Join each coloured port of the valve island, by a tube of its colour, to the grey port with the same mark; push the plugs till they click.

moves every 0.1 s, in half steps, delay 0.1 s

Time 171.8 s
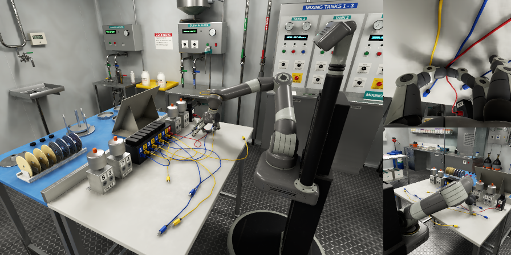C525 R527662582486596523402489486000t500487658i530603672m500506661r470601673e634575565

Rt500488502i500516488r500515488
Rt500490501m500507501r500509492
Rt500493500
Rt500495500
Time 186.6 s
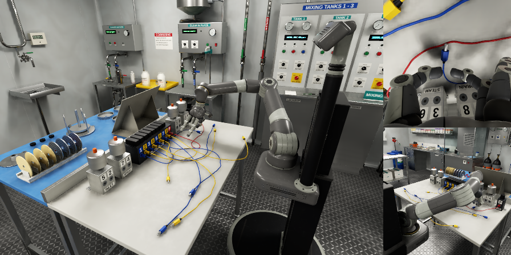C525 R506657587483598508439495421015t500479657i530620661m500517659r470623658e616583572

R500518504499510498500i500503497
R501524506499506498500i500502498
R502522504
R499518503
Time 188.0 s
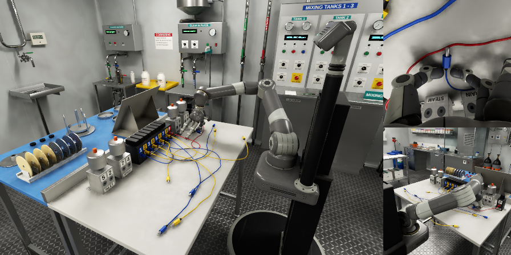C525 R506664589484598508434496425011t500482657i530625657m500516660r470625657e614585573

Rt500503501m500495500
Rt500503501m500495500
Rt500503500m500495500
Rt500504500m500496500
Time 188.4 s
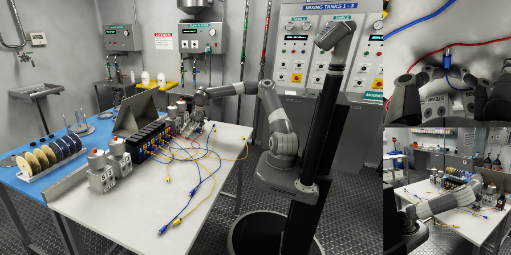C525 R506664589484598508434496425002t500485657i530625657m500510660r470625657e614585573

Rt500501500m500495500
Rt500499500m500499499
R499502498t500501499i500498502m500496498r500498502
R499490498t500503499i500493506m500495497r500493506
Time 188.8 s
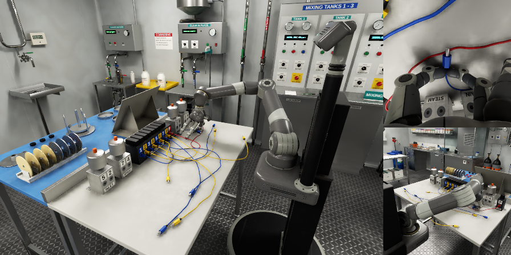C525 R506664588484598508434496425000t500485658i530625657m500509660r470625657e614585573

R501476497r500493506
R504460490500494500500i500492506r500492506e509488492
R507452482500486500500t500501500i500492506m500497499r500492506e514486492
R507462482500476500500r500492506
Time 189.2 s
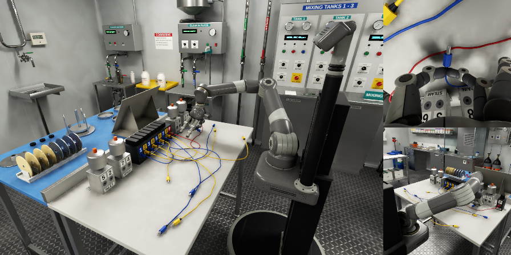C525 R506657587484598508437496423000t500486658i530616664m500508660r470616664e615583572

R506478482500470500500i500494504r500494504
R504488485500468500500t500502499i500497502m500496498
R505488487498468501500i500497502r500497502
R505488487498468501500t500503498i500496502m500495497r500497502
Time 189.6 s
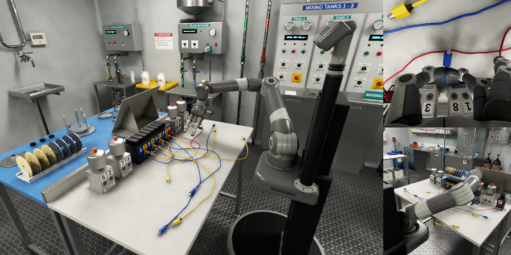C525 R508652583482598504456496410000t500486658i530610668m500508660r470609669e618581571

R505492487500468500500i500495503r500495503
R506492482499466498500i500495503r500495503e506506504
R506492482499468498500i500495503r500495503e504508505
R506496484500468500500i500495502r500496502
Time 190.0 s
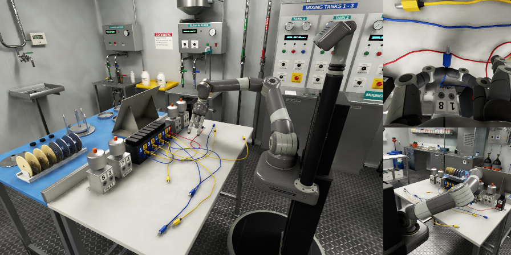C525 R509650579482598499481495402000t500486658i530605671m500508660r470604672e620582571

R506496482500468500500i500496502
R506496482500468500500r500498501
R506498482500468500500
R506500484500468500500
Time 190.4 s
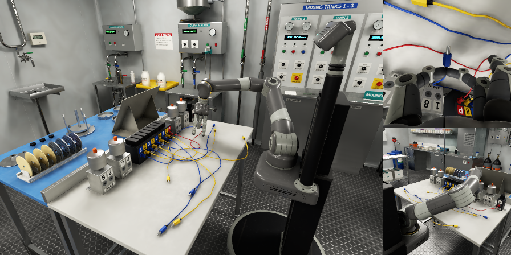C525 R510650576483598495506496400000t500486658i530601673m500508660r470601673e621582571

R506500484500466500500r500499500e501510506
R506502482497466499500
R506504482497468499500
R506504482500468500500
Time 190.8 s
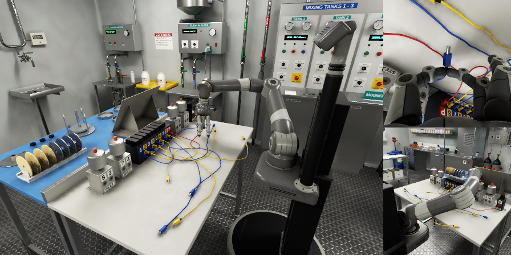C525 R512650572485598490532495405000t500486658i530600674m500508660r470600674e621584572

R506506482500468500500
R504508485500468500500
R504508485500468500500
R504510485500468500500e496510506
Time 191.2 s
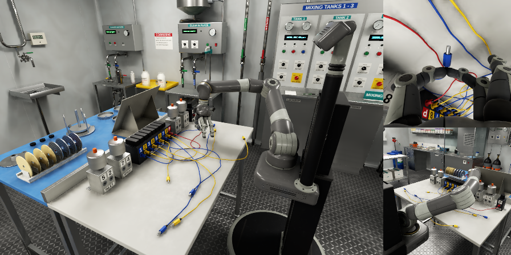C525 R513651568488598487554495416000t500486658i530600674m500508660r470600674e620584573

R505510487500470500500e496512506
R504510490500474500500
R502510488500476500500
R502512488500478500500
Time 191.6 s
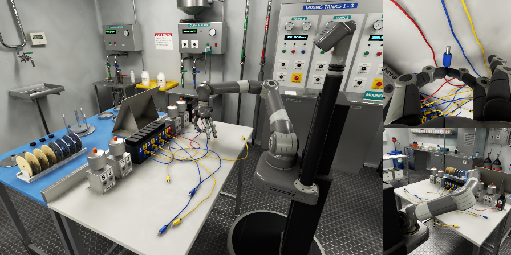C525 R514653565491598484572496430000t500486658i530600674m500508660r470600674e619586573

R502516490500480500500
R504520490500484500500r500501500
R504526490500490500500t500502499i500502499m500496498r500502499
R503528492i500505497r500505497
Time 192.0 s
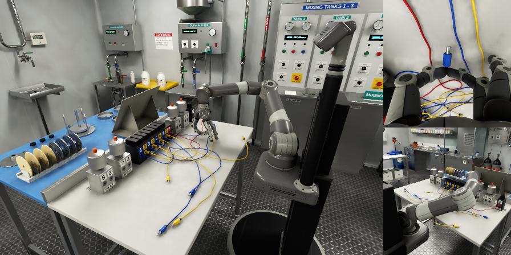C525 R515658563493598483581496441000t500486658i530600674m500508660r470601673e618587574

R502524495i500507496r500507496
R501518497500500500500i500507496r500507496
R500512500e501512506
R500508500i500502499r500503498
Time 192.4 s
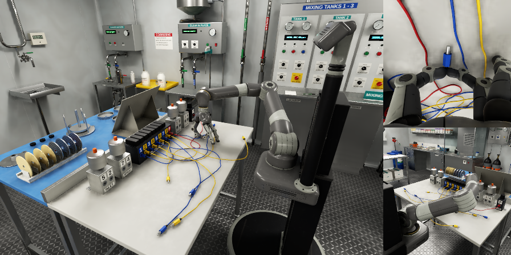C525 R515662562494598483581495442000t500486658i530608669m500508660r470607669e618589575

Rr500501499
Ri500498501r500499501
Ri500496502m500495497r500497502
R500500500500500500500t500503499i500494504r500495503
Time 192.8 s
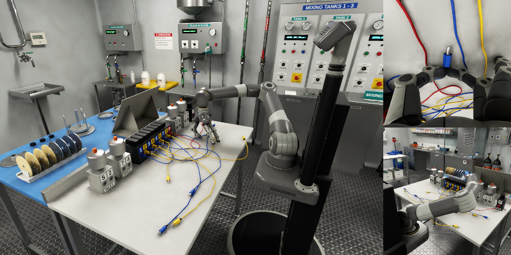C525 R515663562494598483581494442000t500486658i530610668m500508660r470608669e617590576

Ri500493504r500494503
Ri500493504r500495503
Ri500493504r500496502
Ri500492504
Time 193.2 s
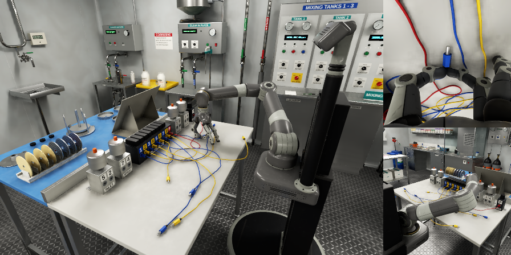C525 R515663562495598482581493442000t500486658i530608669m500508660r470602672e617590576

Rr500498501
Ri500495503
Rt500499499i500500501m500499498r500506497
Rt500493500i500506496m500508499r500517490
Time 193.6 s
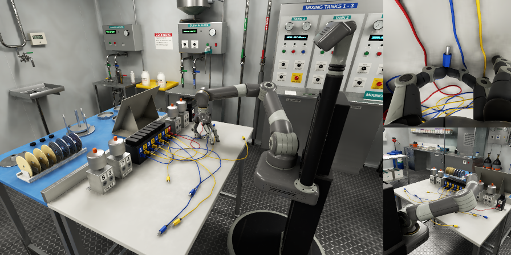C525 R515663562495598482581493442000t500486658i530607670m500508660r470600673e617590576

Rt500490500i500511492m500514500r500517489
Rt500490500i500512491m500514500r500516489
Ri500512491r500511491
Rm500503500
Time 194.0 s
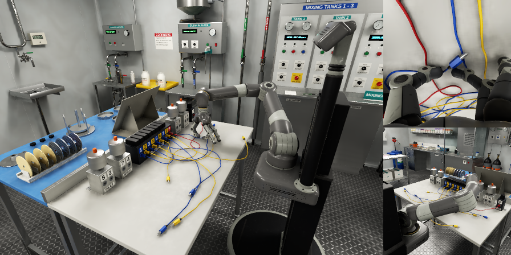C525 R515663562495598483581494442020t500477658i530618662m500521660r470620661e617590576

Ri500505496
hold
Rt500500501
hold
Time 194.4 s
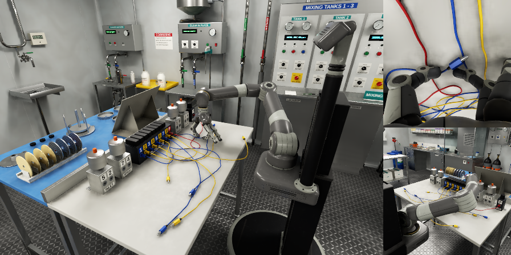C525 R515663562494598483581494442024t500475657i530624657m500522660r470625657e617590576

hold
R500498500
R500492500501500502500
R500482500
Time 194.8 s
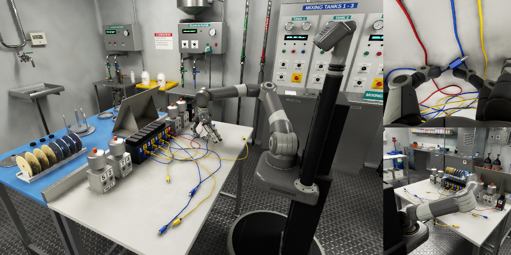C525 R515662562494598483581495442024t500475658i530625657m500522660r470625657e618590576

R502464499
R500450500
R500454500
R500466500e501488493
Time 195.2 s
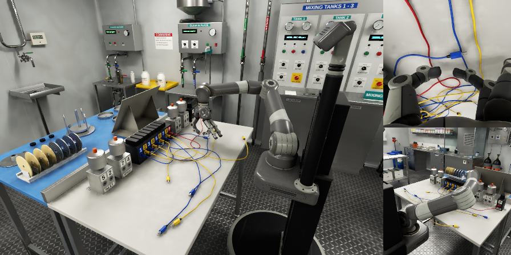C525 R515654562493598483581496442024t500475658i530625657m500522660r470625657e618586573

R500482500
hold
hold
hold
R500486500
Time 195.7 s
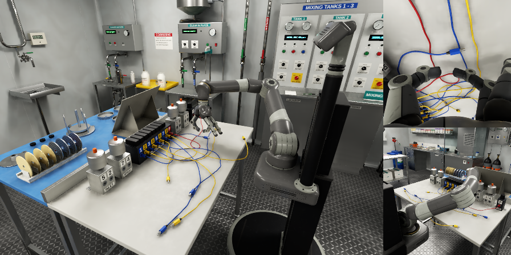C525 R515651562494598483581495442024t500475658i530625657m500522660r470625657e618584572

R501472502500502500500e501502502
R501462502501508502500e504502500
R501464502503516501500e508490492
R502472499504526500500e509484492
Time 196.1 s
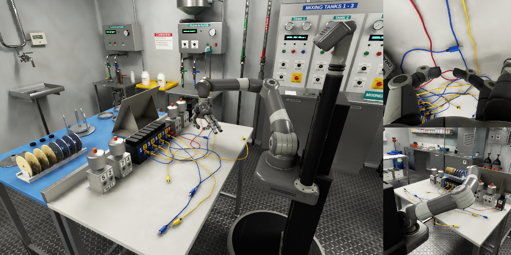C525 R515645562493598483580496440024t500475658i530625657m500522660r470625657e619584572

R500482500504534500500e512488493
R501490502503536501500
R500492500503536501500
R501490497504536500500
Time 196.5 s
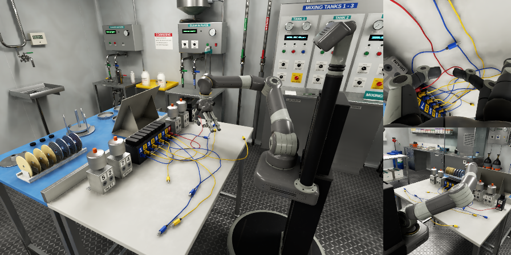C525 R515641562489599489563498423024t500475658i530625657m500522660r470625657e621581570

R501492497504536500500
R500494500503536501500e511492495
R501494502503536503500
R500492500505536502500
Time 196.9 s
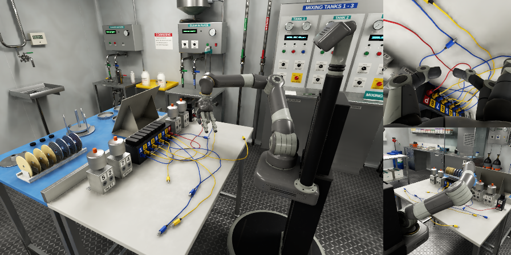C525 R515639562486599495539501408024t500475658i530625657m500522660r470625657e623578568

R501492497504536500500
R500492500503536501500e501488491
R501492502503536501500e501490491
R500492500504536500500e499486487
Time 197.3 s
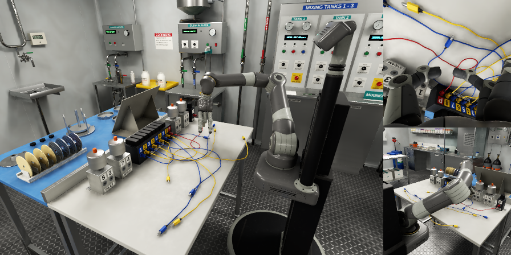C525 R515637562484599502511504401024t500475658i530625657m500522660r470625657e625575566

R499494498504536500500
R499494498504536500500
R500492500504536500500
R500492500504536500500
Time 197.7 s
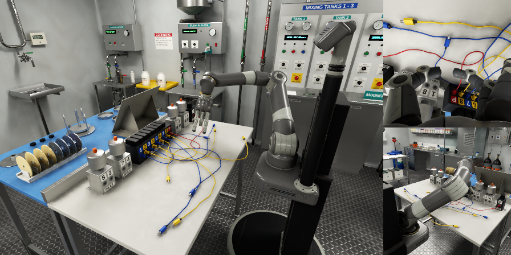C525 R515636562486598510483507402024t500475658i530625657m500522660r470625657e624571563

R500494500503536503500e493486490
R500494500503536503500
R500492500504534500500
R500492500504534500500
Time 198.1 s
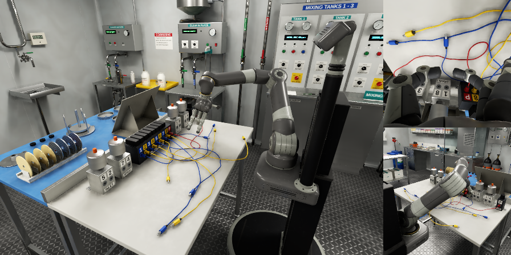C525 R515634563488598516455509411024t500475658i530625657m500522660r470625657e622567560

R498492501504536500500e486486487
R499494503503536501500
R498494501503536501500
R500494500504536500500
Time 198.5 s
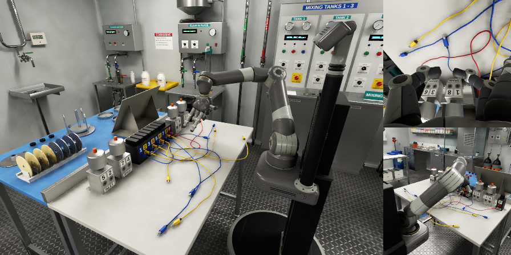C525 R515633563493597522432511427024t500475658i530625657m500522660r470625657e619563556

R502494504504536500500
R500498504504536500500
R500504504504536500500e479494492
R499506503505536502500
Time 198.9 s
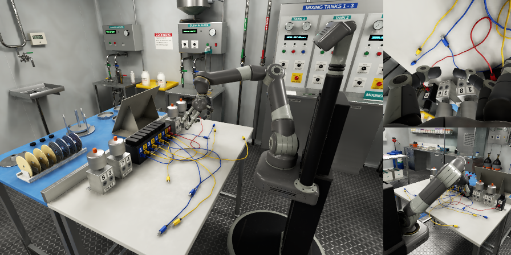C525 R515632564500597526415513450024t500475658i530625657m500522660r470625657e614560552

R499506503503536503500
R498506501503536501500
R498506501504534500500e474498496
R498506501504534500500
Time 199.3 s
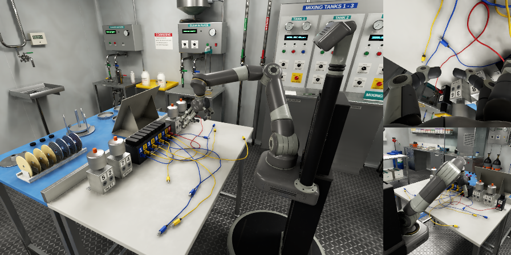C525 R515633564506596528404513476024t500475658i530625657m500522660r470625657e609559550

R501506502504536500500
R499508503504536500500
R498508501503536501500
R498506501503536501500e479506502
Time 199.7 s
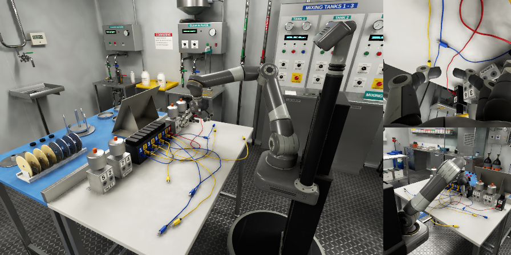C525 R515635565514595528401513504024t500475658i530625657m500522660r470625657e604558549

R500506500504536500500
R498508501505536502500
R498508501505534502500
R501506502503536501500
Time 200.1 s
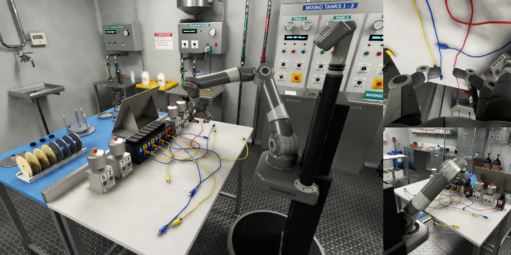C525 R515636565521594526406511533024t500475658i530625657m500522660r470625657e599559549

R499506503503536501500e481512506
R498508501504536500500
R499508503504536500500
R498506501504536500500
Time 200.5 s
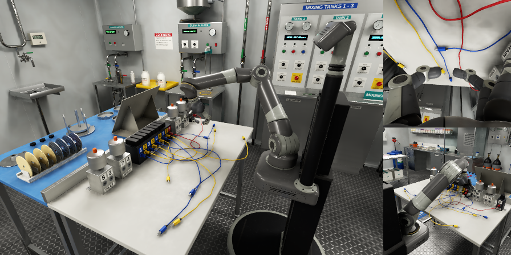C525 R515638565527594522419510558024t500475658i530625657m500522660r470625657e595561549

R501508502503536501500
R501508502503534503500e489512511
R501506502504534500500e489514511
R498506501504536500500
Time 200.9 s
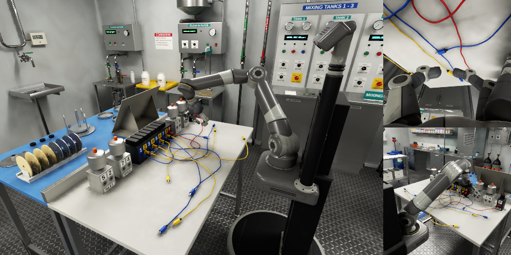C525 R515640566532593517438507578024t500475658i530625657m500522660r470625657e591563551

R498508501504536500500
R501508502503536501500
R501506502503536503500
R501506502504536500500
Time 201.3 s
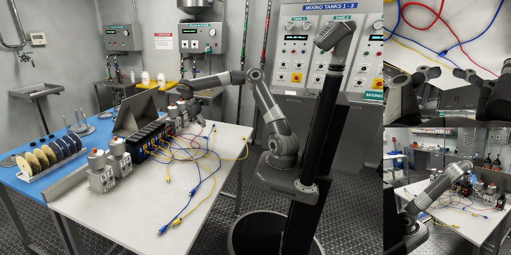C525 R515641566535593510463504593024t500475658i530625657m500522660r470625657e589565552

R499506503504536500500e495514513
R498508501503536503500
R501508502503536501500
R501506502504536500500
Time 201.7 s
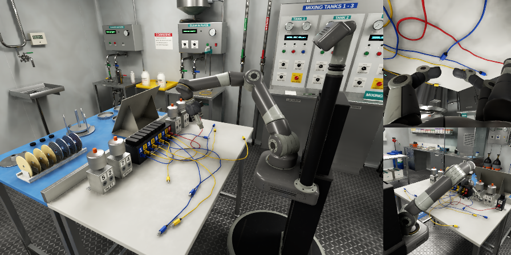C525 R515643566536593503491501600024t500475658i530625657m500522660r470625657e588568554

R500508500504534500500
R501510502503534501500
R501514502503536501500e508518518
R501526502503530501500e509522522
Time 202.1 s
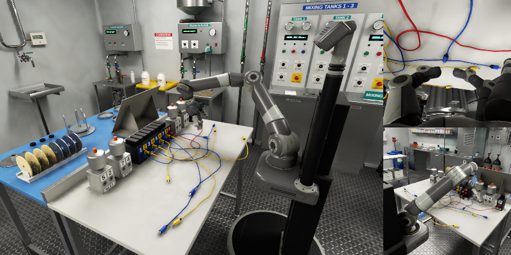C525 R515645566535594496519498598024t500475658i530625657m500522660r470625657e588570556

R501536502503520501500e507520521
R500536500501510502500e503518518
R500530500e501514513
R501516502e501508506
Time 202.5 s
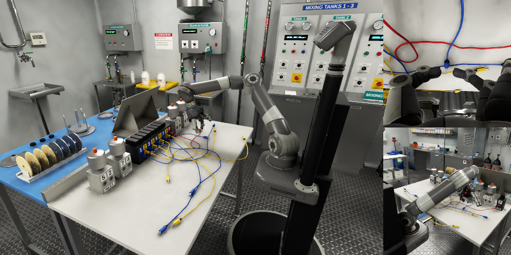C525 R515651566533594491535496594024t500475658i530625657m500522660r470625657e589574561

R500504500e502504504
hold
hold
R506512499t500504500m500496500
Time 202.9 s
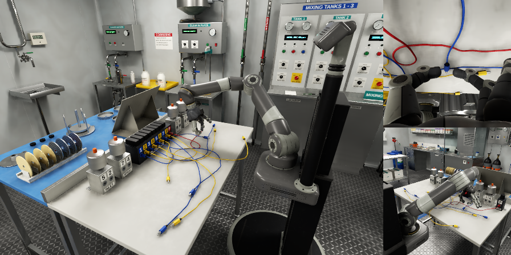C525 R515654566533594491535497594024t500475658i530625657m500522660r470625657e590575561

R511522500t500502499i500499501m500498499r500499501
R511530500500502500500t500503500i500500499m500497500r500500501
R511532500t500501499i500499501m500498499r500499501
R509530501t500502499i500494505m500496499r500494505
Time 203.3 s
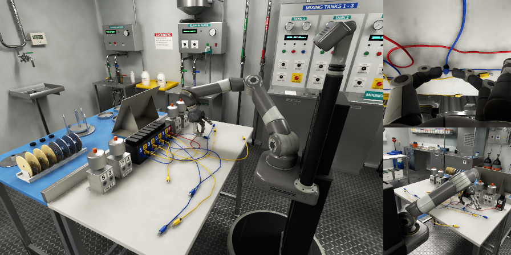C525 R517658566533594491535497593019t500477658i530624657m500520659r470625657e591577563

R506522499t500499500i500501500m500499500r500499500
R502516499t500501499i500498502m500497499r500501499
R500510500t500500501i500503497m500500501r500507494
Rt500502499i500497502m500497499r500504496
